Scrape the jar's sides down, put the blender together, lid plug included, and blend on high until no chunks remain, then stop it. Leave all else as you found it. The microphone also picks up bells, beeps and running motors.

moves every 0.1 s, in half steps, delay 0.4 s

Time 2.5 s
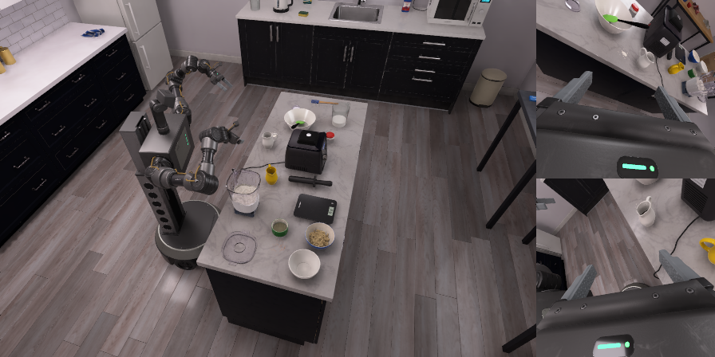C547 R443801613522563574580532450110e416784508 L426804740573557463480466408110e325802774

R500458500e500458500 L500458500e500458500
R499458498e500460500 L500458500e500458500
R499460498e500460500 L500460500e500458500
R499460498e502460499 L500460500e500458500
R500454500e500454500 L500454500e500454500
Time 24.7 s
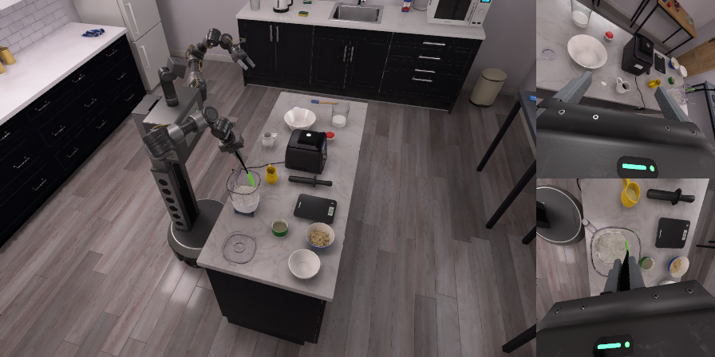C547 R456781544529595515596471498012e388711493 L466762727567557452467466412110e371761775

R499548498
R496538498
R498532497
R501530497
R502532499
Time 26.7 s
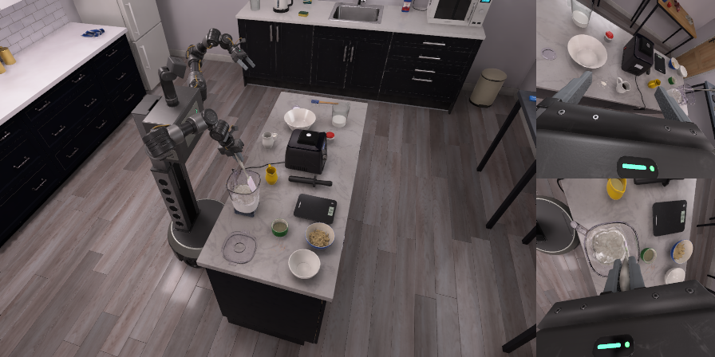C547 R459784540533594509593469479012e388711493 L466762727567557452467466412110e371761775

R500532500
R502532499
R502530499
R500534500
R497548499e513518494
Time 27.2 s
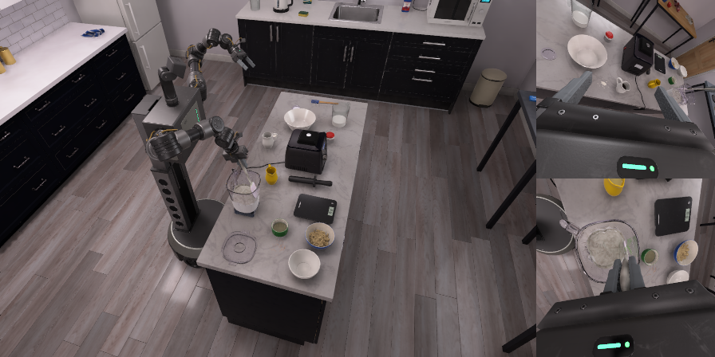C547 R461794539532594509593470479012e394715492 L466762727567557452467466412110e371761775

R493556500500502496500e515520493
R473524505502508496500
R453476508503516498500
R455426500502520499500
R474402488498520501500
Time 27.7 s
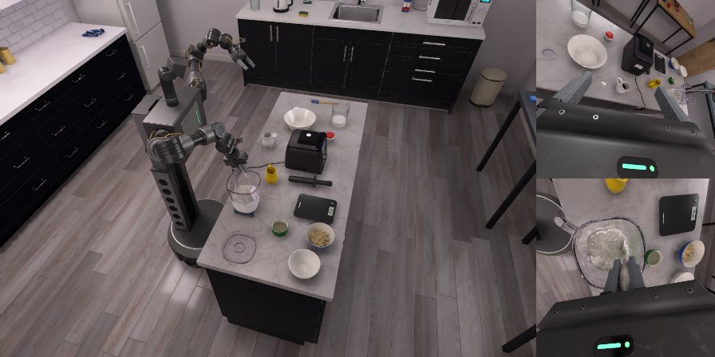C547 R460803539532594509593470479012e397719491 L466762727567557452467466412110e371761775

R498398485497520502500e458448527
R515416486498520501500e475454532
R538458481e501478523
R551496475500506500500
R537534479
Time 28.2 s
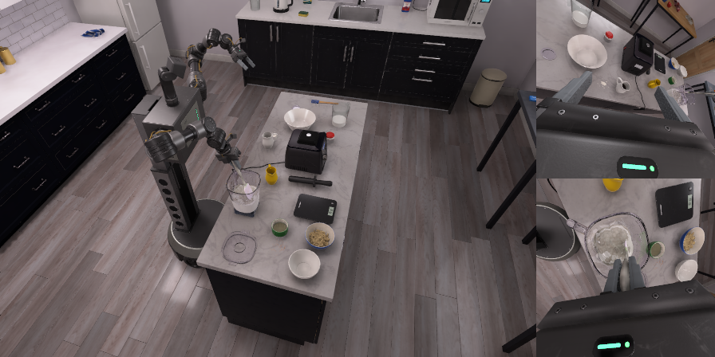C547 R453789538535594504588469465012e387712491 L466762727567557452467466412110e371761775

R514550491
R499548498
R497540499
R500532500
R500534500
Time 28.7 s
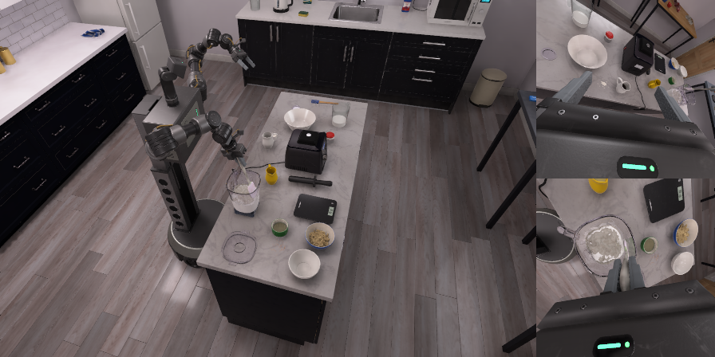C547 R460788535533594503587471460012e389711494 L466762727567557452467466412110e371761775

R502532499
R499536498
R497548499
R492556503498502497500e523518499
R475526513499512498500e506494510
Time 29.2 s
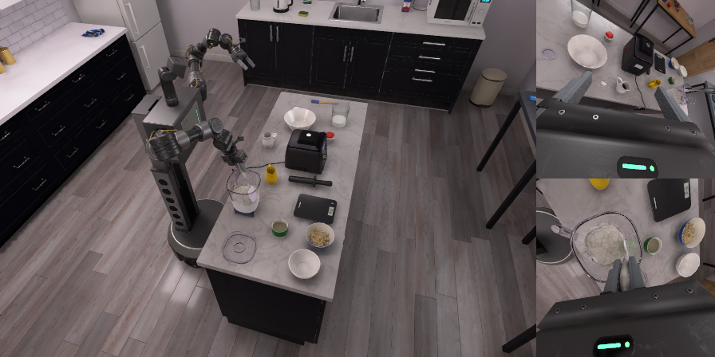C547 R460797535533594502587470460012e394716492 L466762727567557452467466412110e371761775

R460480523501524497500e485466521
R466446524499532498500e482448540
R487438520497534502500e494442551
R507442515496536505500
R516446511496536505500
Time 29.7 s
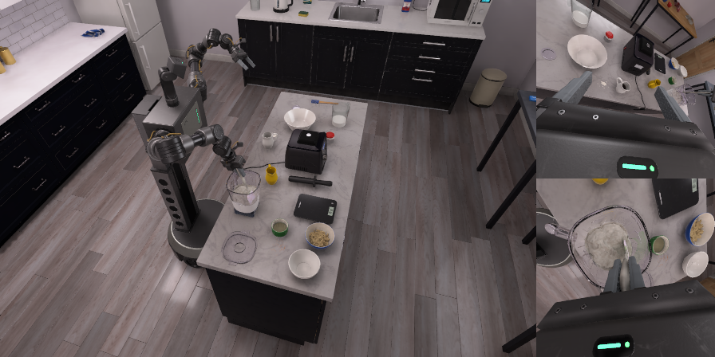C547 R456804537535594500583469453012e396717492 L467762727567557452467466412110e371761775

R518450505497534502500
R516452499498534501500
R511458495501534497500
R508466495502532496500
R505480497502520496500
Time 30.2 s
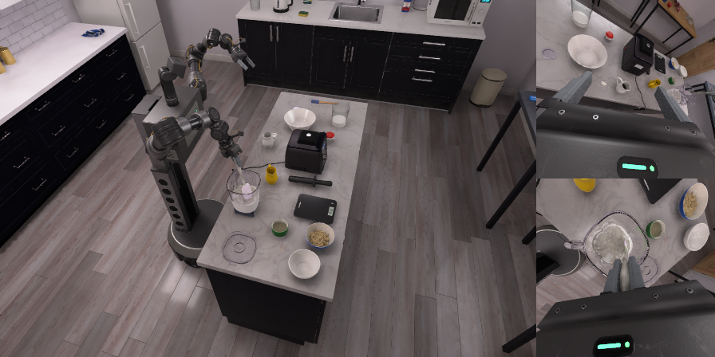C547 R456790541531594487566469432012e396705505 L466763727567557452467466412110e371761775

hold
hold
hold
hold
hold
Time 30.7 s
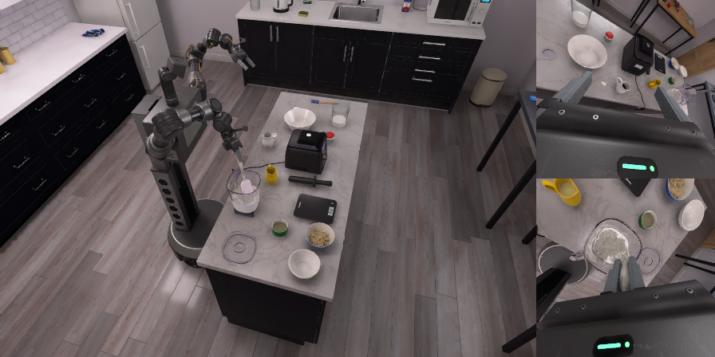C547 R458783540529594482550469419012e395702510 L466762727567557452467466412110e371761775

hold
hold
R513508475
R523518455
R520536461e511522479
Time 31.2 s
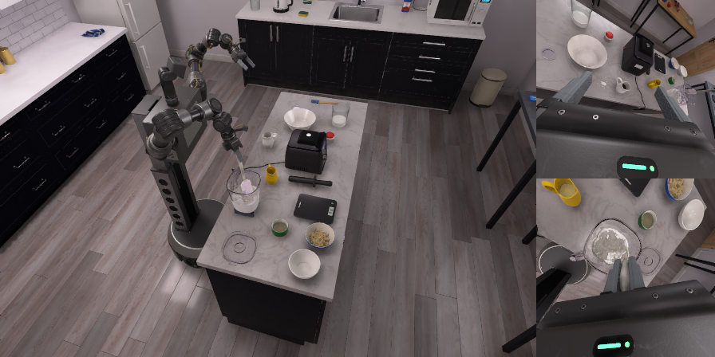C547 R458783540529594483550469419012e395702510 L466762727567557452467466412110e371761775

R508548486
R500548500
R498540504
R498534501
R500532500
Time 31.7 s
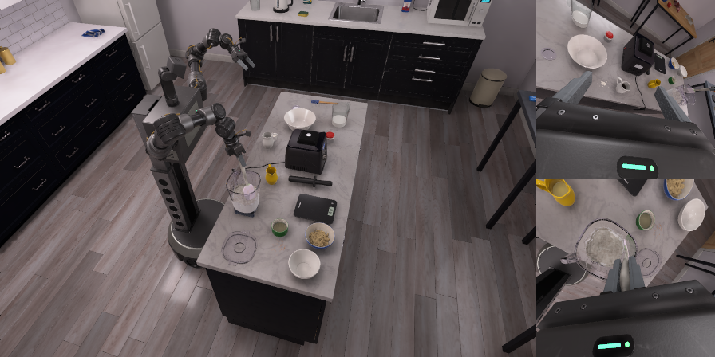C547 R461788535528595484551471419012e397705506 L466762727567557452467466412110e371761775

R499532498
R499534498
R498548501496500498500
R495556508496502498500
R488526526496512498500e527494535
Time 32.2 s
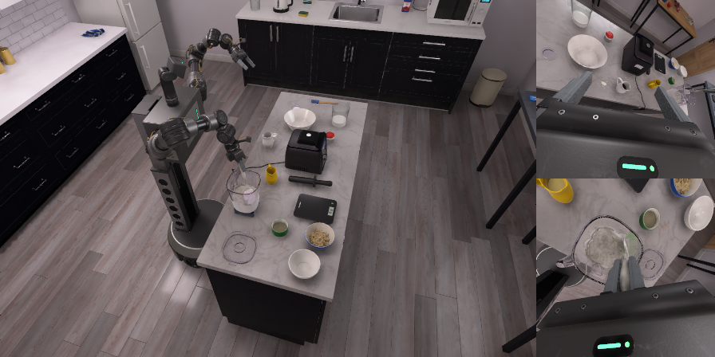C547 R460798536529594484551471419012e402709505 L466762727567557452467466412110e371761775

R486480542499524498500e511464559
R497446540499532503500
R511438521497536507500
R519442504498536508500
R518448495499534506500
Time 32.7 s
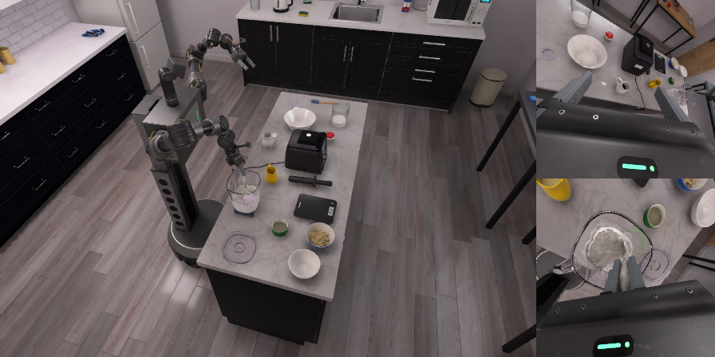C547 R459805539529594481546469417012e407712506 L466762727567557453467466412110e371761775

R512450490500534500500
R507452489499534498500
R501458490500532496500
R499466487498530494500
R498488466498520494500
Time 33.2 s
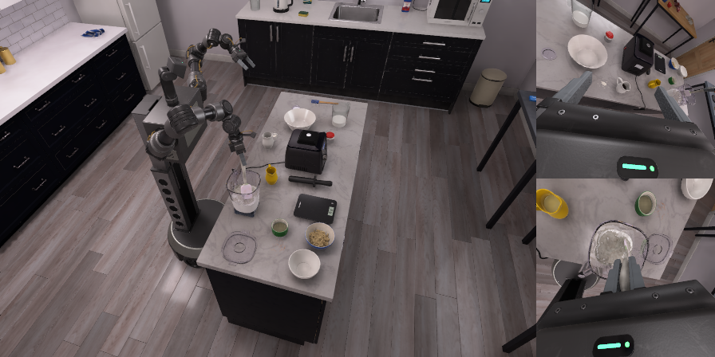C547 R462790542518595473519470407012e407703521 L466762727567557452467466412110e371761775

R497510447
R497536457e500516469
R497550481e514518484
R498550497
R499540503
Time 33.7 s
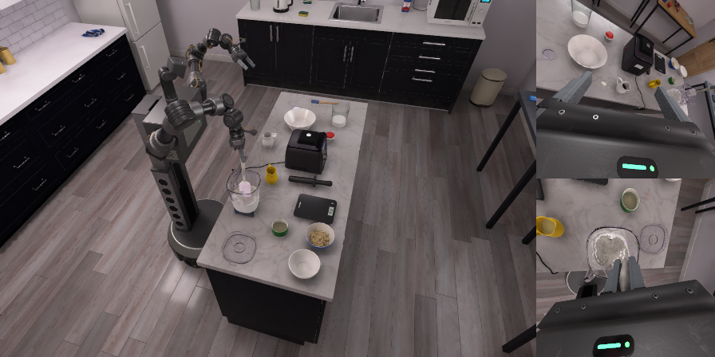C547 R462784536516594469498469405012e405702520 L466763728567557452467465412110e371761775

R499534503
R500534500
R499534498
R499534498
R498548501
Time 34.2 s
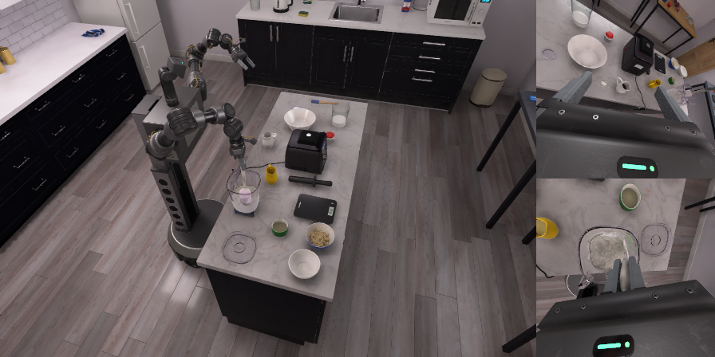C547 R461794535516594470498470405012e408706517 L466763727567557452467466412110e371761775

R500556507
R503526527496508500500
R504478544496514500500
R498428539498520501500e485456555
R487402517500520504500e454440543
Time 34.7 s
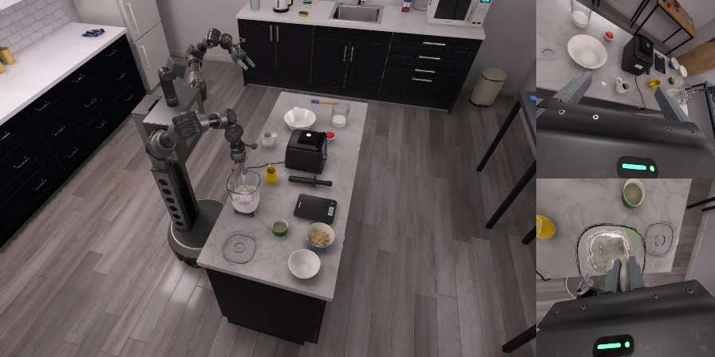C547 R461803536516594471498471404012e412709516 L466762727567557452467466412110e371761775

R482398497501520502500e439436534
R481416481500518500500e444450524
R482460460499514498500e460476490
R483500447e478498464
R490534461e498514463
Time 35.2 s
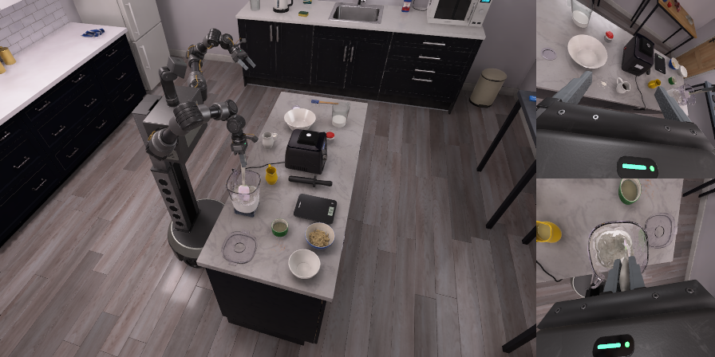C547 R460789542510594467485469406012e409701527 L466763727567557452467466412110e371761775

R497550483e517522478
R500550496e527520497
R501542497e527516505
R501536497e523512507
R499536498
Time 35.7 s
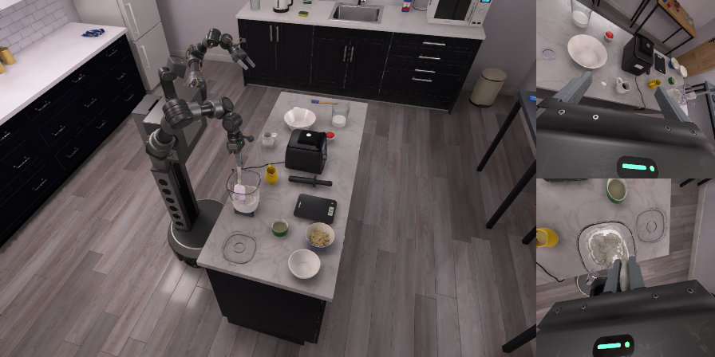C547 R457787535509595469479471407012e403699522 L466762727567557452467466412110e371761775

R500534496
R498536497
R499550498
R500558504
R506526525494506499500
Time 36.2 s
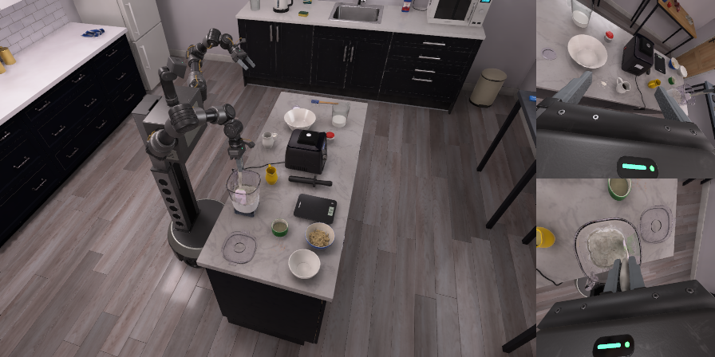C547 R457797535509594468479471407012e409704520 L466762727567557452467466412110e371761775

R509478544493514497500
R502428544497518499500e483460556
R487402527501520502500e457450537
R481402503501522502500
R483420485501520502500
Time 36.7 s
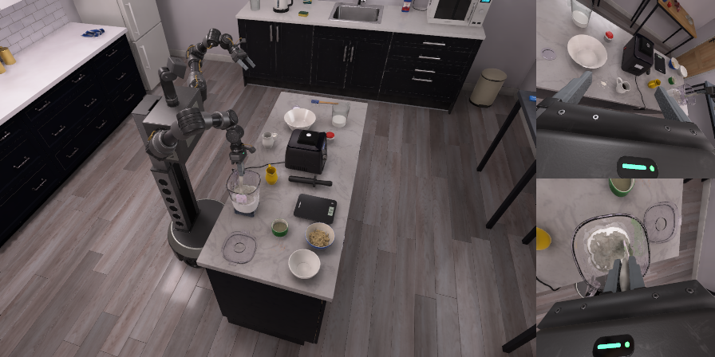C547 R458805538508594467476469408012e415709521 L466762727567557452467466412110e371761775

R481460462501512502500
R478498450
R483534461
R493550485
R498550497
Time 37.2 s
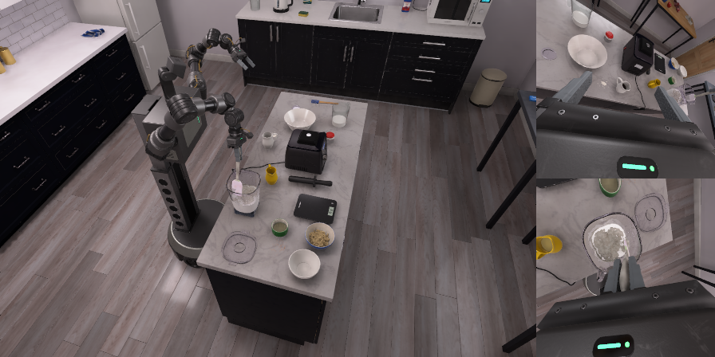C547 R454784540502594466461469413012e405698529 L466762727567557452467466412110e371761775

R500542500
R500536500e524512511
R499534498e524510511
R499534498e523512509
R499536498
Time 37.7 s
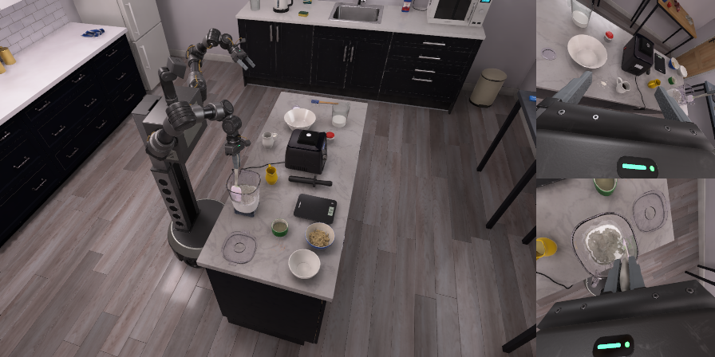C547 R453792536503594467460471413012e406702522 L466762727567557452467466412110e371761775

R500550500
R503556505495504503500
R512528523494514502500
R523482540496524500500
R524450534498532501500
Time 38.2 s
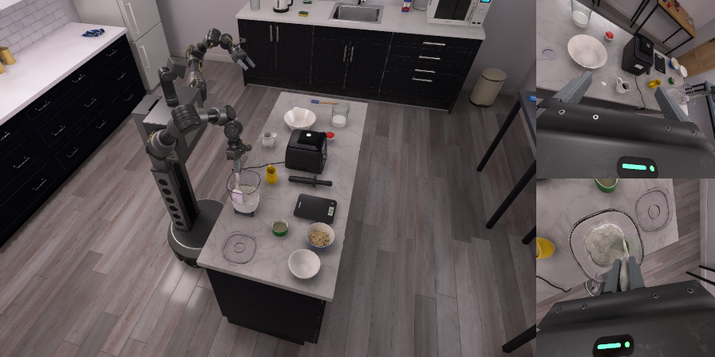C547 R453801537503594467460471413012e412706522 L466762727567557452467466412110e371761775

R516440514502534503500
R510442494503534505500e484476527
R509446485505534504500e480470532
R507450481503534501500e483476530
R502452485500534500500e487482520
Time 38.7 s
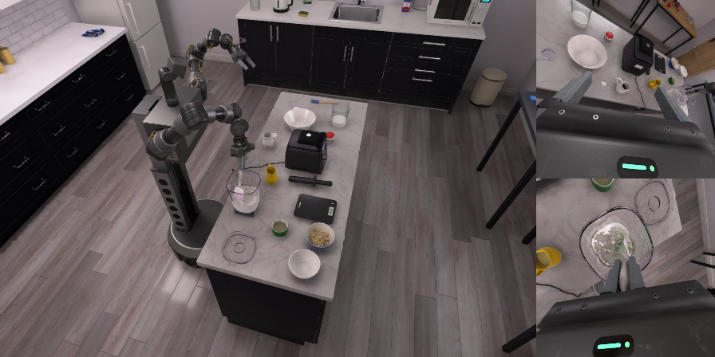C547 R457799543496594465446469422012e417707530 L466763727567557452467466412110e371761775

R498458489496534498500e487484525
R495466492494532499500e488482529
R496480493496520498500e491488523
Re495494510
R501500497500502500500
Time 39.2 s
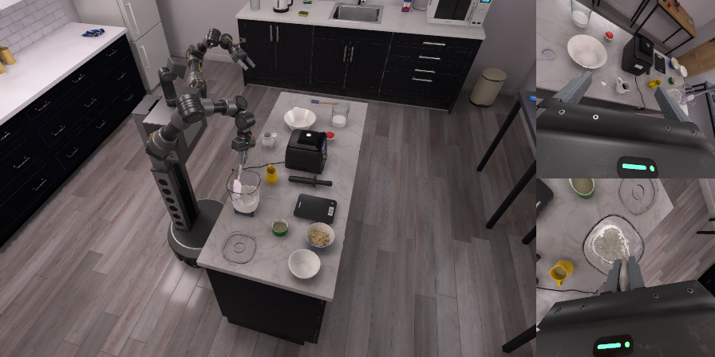C547 R459786539485594470425469442012e413701537 L466762727567557452467466412110e371761775

hold
R500500500
hold
hold
hold
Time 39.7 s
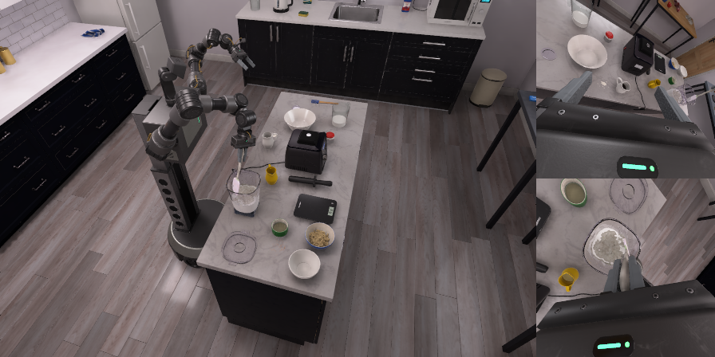C547 R458783538482594470419469449012e412699540 L466762727567557452467466412110e371761775

R473508484
R452518469
R457536473
R483548487
R495552496
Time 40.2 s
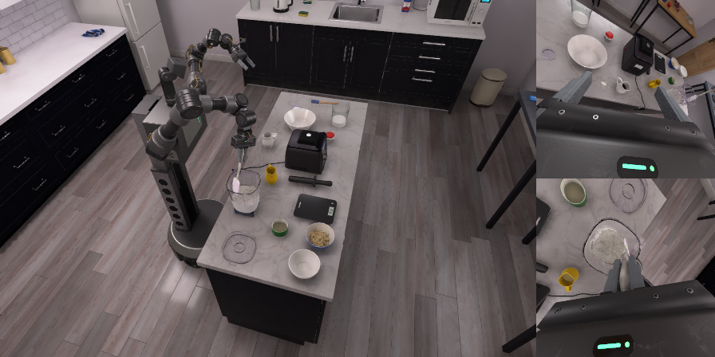C547 R457783538482594470420469449012e411699538 L466762727567557452467466412110e371761775

R499542498
R497526499
hold
hold
hold
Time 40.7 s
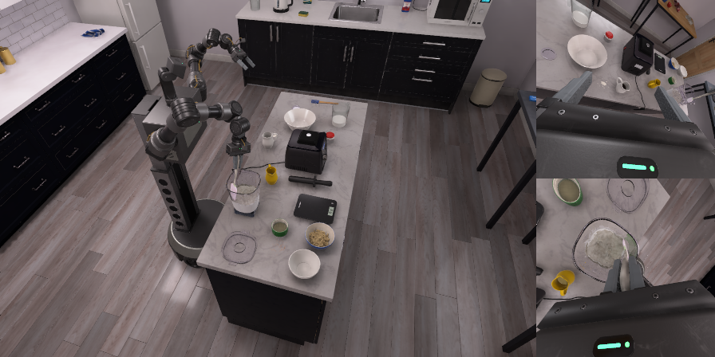C547 R453792535485595472419472449012e410701528 L466762727567557452467466412110e371761775

hold
R495510496495502510500
R495518496494502513500
R495526496
R494528494
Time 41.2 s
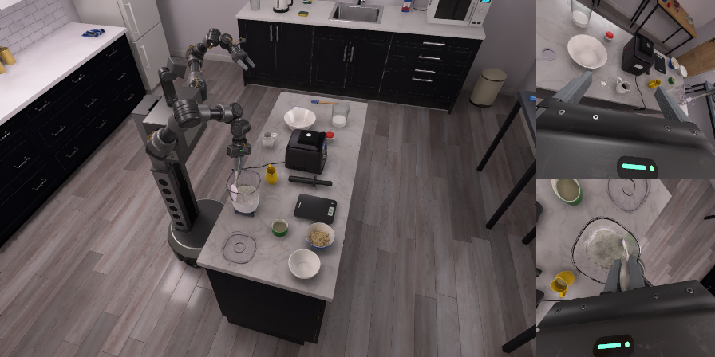C547 R453794535486595472419472449012e411703527 L466762727567557452467466412110e371761775

R493528493
R494532494
R495554496e537528514
R501570502495498510500
R520540513498488511500
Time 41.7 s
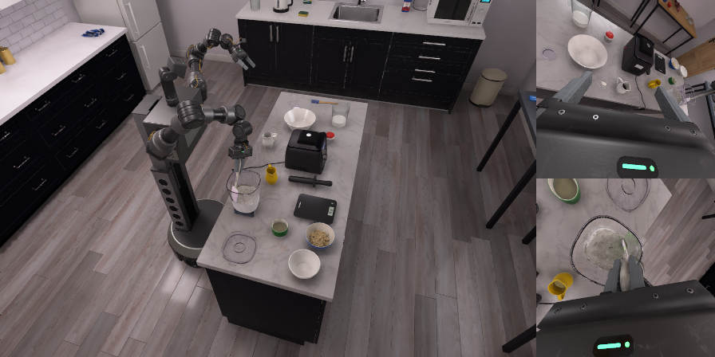C547 R454798536484594471419471450013e414705528 L466763727567557452467466412110e371761775

R535490525498476511500
R525450532495468503500
R504436533492464495500
R487434520493464493500
R485438510495464496500
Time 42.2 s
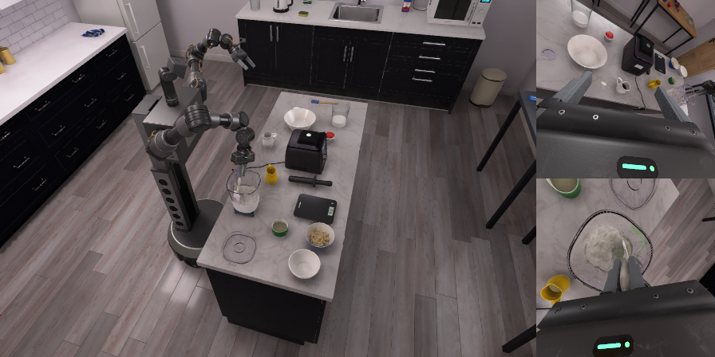C547 R458806538482593470424467444013e421710532 L466762727567557452467466412110e371761775

R487444499500466500500
R491450494502468503500e452464502
R492456491503468505500e455468496
R491464486503470505500
R480486468502480503500
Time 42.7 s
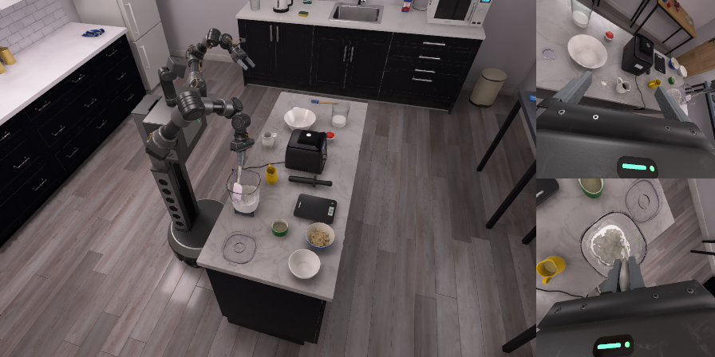C547 R457792543494592462441466427012e414701538 L466762727567557452467466412110e371761775

R472510449e484510434
R479536456e506524439
R491550475
R497550488
R498540494
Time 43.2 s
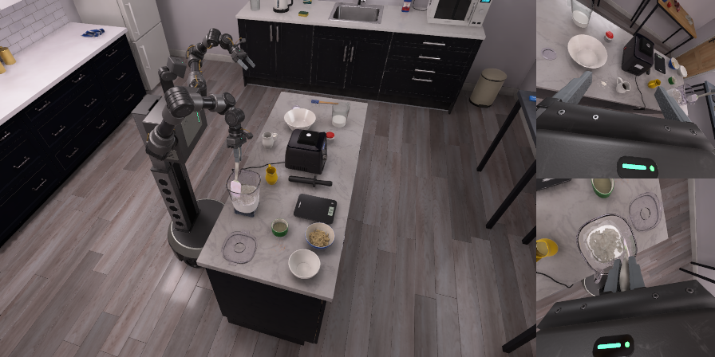C547 R454784538500593463460466415012e403695536 L466763728567557452467465412110e371761775

R497530495
R496528493
R495528492
R495530489
R496530490
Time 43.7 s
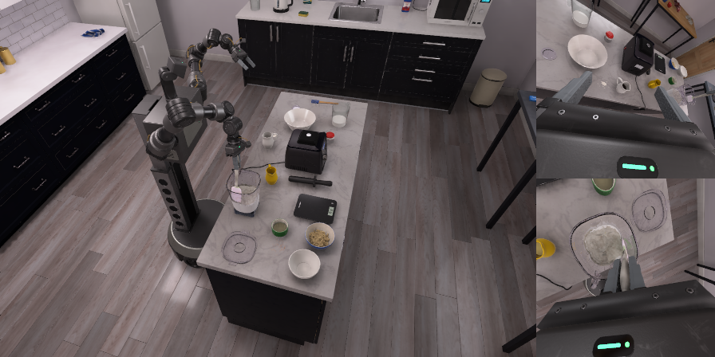C547 R453793536502594466460470413013e406700525 L466763728567557452467465412110e371761775

R497542492
R502568492
R508576497498500504500
R515538519496494505500
R521480544495486503500e514488555
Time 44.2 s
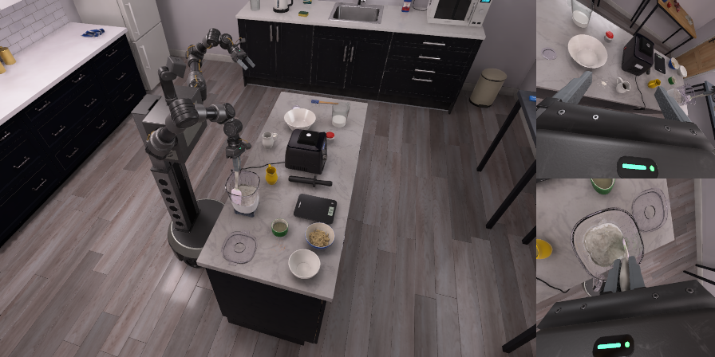C547 R452797536502593464460468414012e409702525 L466763728567557452467465412110e371761775

R524422542496480500500e473456550
R517392520498478497500e442442527
R509392492501480497500
R503412472502482499500
R495456451501488502500
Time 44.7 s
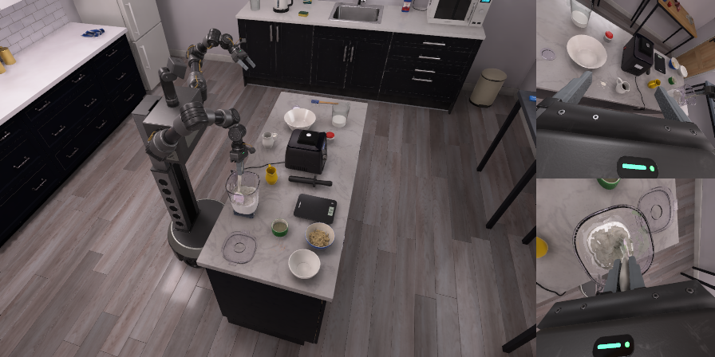C547 R457802542502593463468466412012e415704532 L466762727567557452467466412110e371761775

R490496440
R490534459
R495548482
R497548495
R500538496
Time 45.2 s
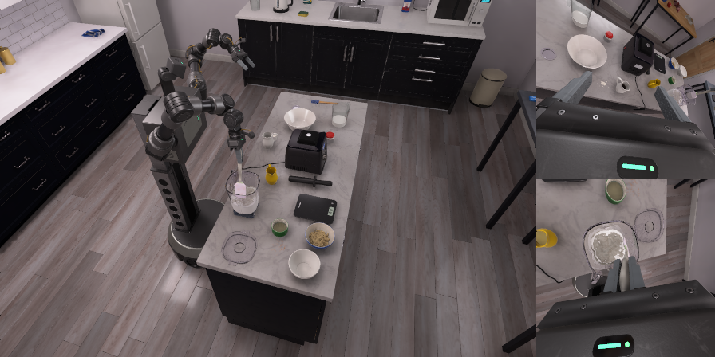C547 R457785535508593465479467408012e403697528 L466762727567557452467466412110e371761775

R500530496e521508515
R498528494e519506514
R498526494
R498526494
R500528496
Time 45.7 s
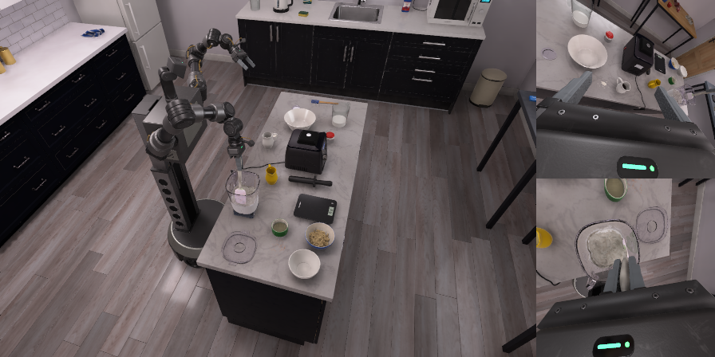C547 R457794534508594467479469407012e406701523 L466762727567557452467466412110e371761775

R498538494e531526497
R500564493e546546487
R503572501
R509538525
R513488546496502500500
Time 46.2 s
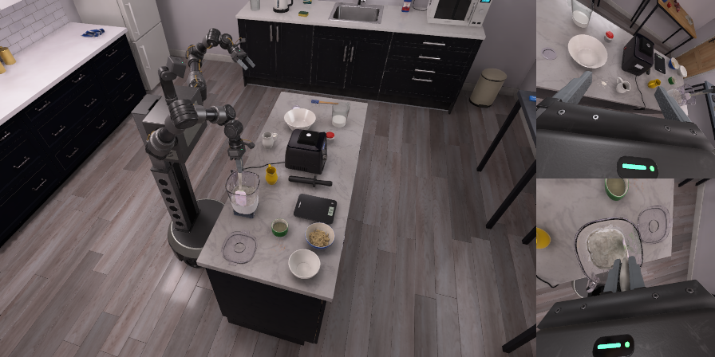C547 R457799535508594466479468408012e410703523 L466763728567557452467465412110e371761775

R509462544502512496500
R499466522512524490500
R495474496518530484500
R494476487520532483500
R494478487519532485500
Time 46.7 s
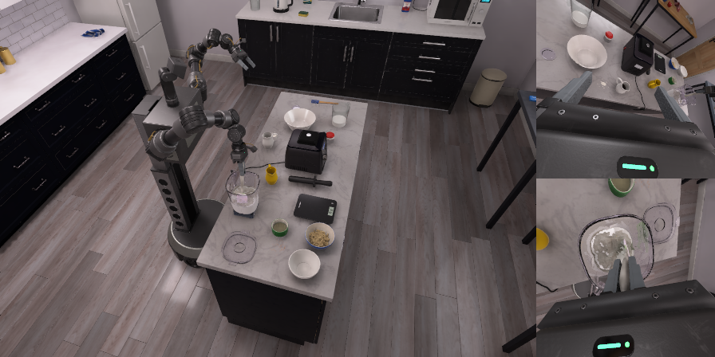C547 R459804541507593465476468408012e416707527 L466762727567557452467466412110e371761775

R494474494519532485500
R497474499519532485500
R496472498519532485500
R496474493519532485500e462496462
R496474490518530487500
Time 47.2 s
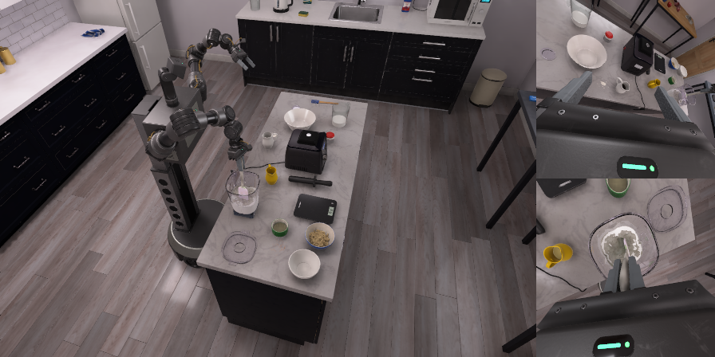C547 R458798539511597476452484414012e410706518 L466762726567557452467466412110e371761775

R496474490518530487500
R497474495519532485500
R497472495518532484500
R496474493518532484500
R496474493519532485500
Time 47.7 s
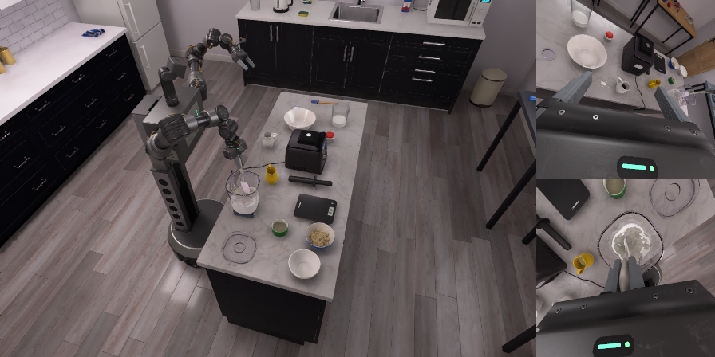C547 R457791538519598489428506431012e399706506 L466762727567557452467466412110e371761775

R496476493518530487500
R497484495511518491500
R499492498
hold
hold
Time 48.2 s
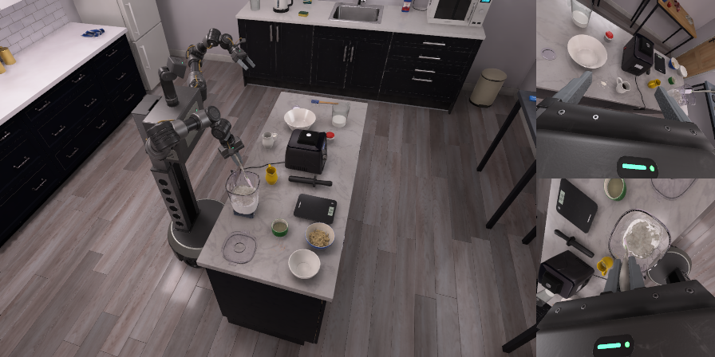C547 R456785537530595498414526455012e390708497 L466762727567557452467466412110e371761775

hold
R505482497501502497500
R514468496501504494500
R530478507
R542504518e532496525
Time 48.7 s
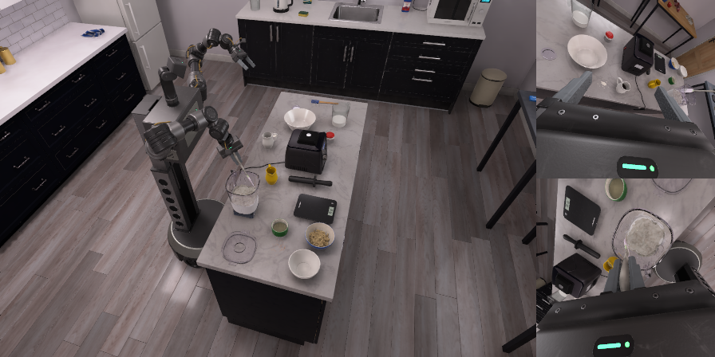C547 R456784537532595498414528458012e389708496 L466762727567557452467466412110e371761775

R533530519e534506516
R517542508501500497500e521514499
R503548501
R497542495
R497536495
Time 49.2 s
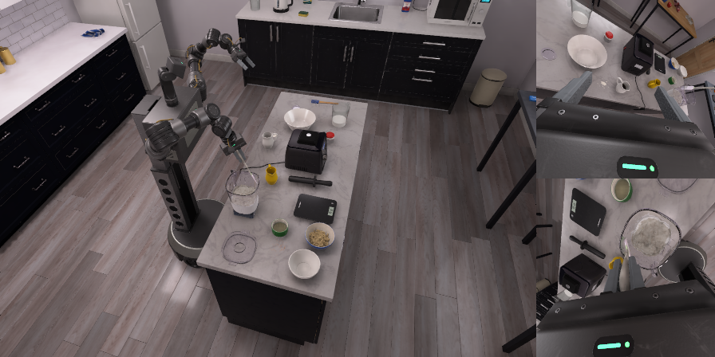C547 R461781538533595498413529460012e391707499 L466762727567557452467466412110e371761775

R501526497
R503522501
R503520501
R502522499
R501522497
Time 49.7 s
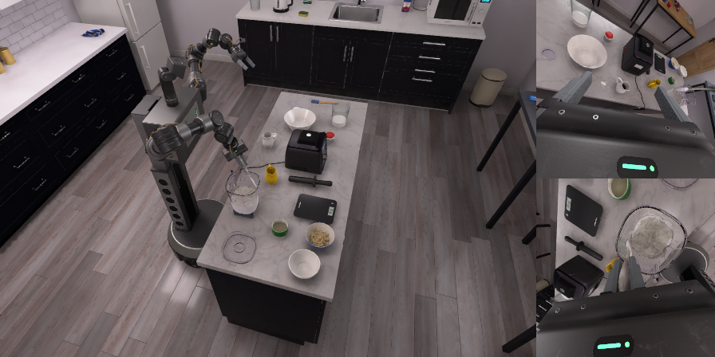C547 R461791538533594499413530460012e395711498 L466762727567557452467466412110e371761775

R501522497
R502522499
R502522499
R500526500
R499536498e509516492
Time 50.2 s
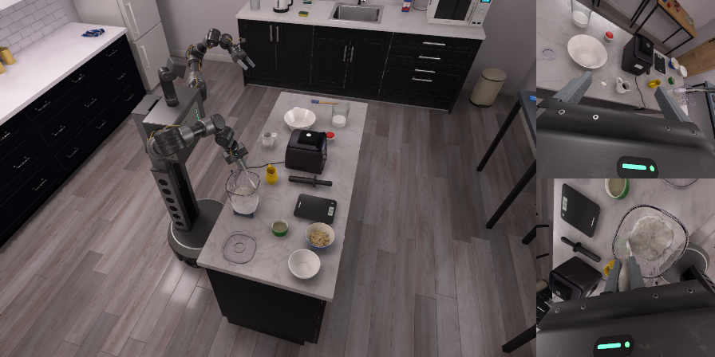C547 R461796538533594498413530460012e397714496 L466762727567557452467466412110e371761775

R494542494502498496500e506520487
R480514484500488496500
R468474473500476496500
R480442472503466501500
R501434478506464506500
